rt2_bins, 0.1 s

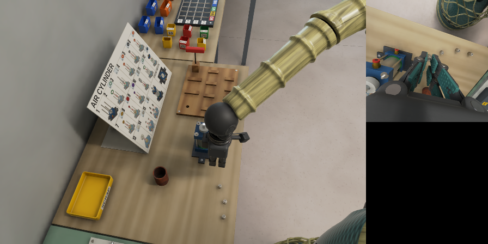R 557 -101 106, 0 0 -100, -33 94 0, 11. Base. Camera 403 276 921, 33 -46 -83, -86 -51 -7

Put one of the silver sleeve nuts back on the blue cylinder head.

0 130 128 145 128 128 134 255 128 128 128
